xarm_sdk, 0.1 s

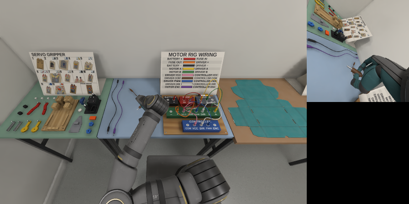R 397 214 176, 24 -2 -97, 76 63 17, 0, tips 17 33 89, 15 51 91, 5 38 52. Base. Head 0 52. Camera 14 160 702, 62 0 -79, 0 -100 0
arm.set_servo_cartesian([397.5, 214.4, 176.4, 170.0, 9.8, 128.0])
arm.set_gripper_position(0)
arm.move_thumb(16.6, 33.0, 89.3)
arm.move_index(15.1, 50.5, 90.6)
arm.move_middle(5.4, 38.0, 52.2)
base.move(0.0, 0.0, 0.0)
head.move(0.0, 52.0)

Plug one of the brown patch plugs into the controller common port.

arm.set_servo_cartesian([413.8, 169.0, 176.1, 167.9, 22.8, 109.3])
arm.move_thumb(18.8, 49.7, 78.8)
arm.move_index(18.8, 34.7, 80.9)
arm.move_middle(5.4, 38.0, 52.1)
